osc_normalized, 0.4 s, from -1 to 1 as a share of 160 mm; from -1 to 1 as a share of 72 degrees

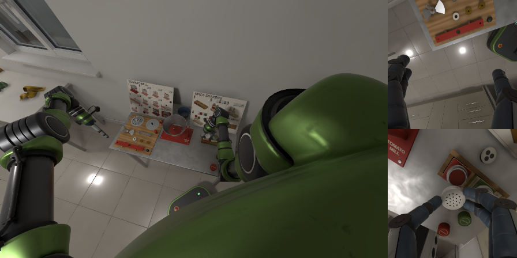R 424 -359 935, 0 1 -100, -8 -100 -1, 32, tips 0 -25 145, 12 24 146, -12 24 147. L 717 244 1141, 4 1 -100, -94 -34 -4, 126, tips 0 75 145, 12 -74 147, -12 -74 147. Base. Camera 93 -36 1802, 43 -26 -86, -52 -86 0

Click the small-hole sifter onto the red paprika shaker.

[0.000, -0.018, -0.001, 0.000, 0.000, 0.000, 0.73, 0.000, 0.000, 0.000, 0.000, 0.000, 0.000, 0.000, 0.000, 0.000, -0.001, 0.000, 0.000, 0.000, 0.000, 0.000, -1.00, 0.000, 0.000, 0.000, 0.000, 0.000, 0.000, 0.000, 0.000, 0.000, 0.000, 0.000, 0.000]
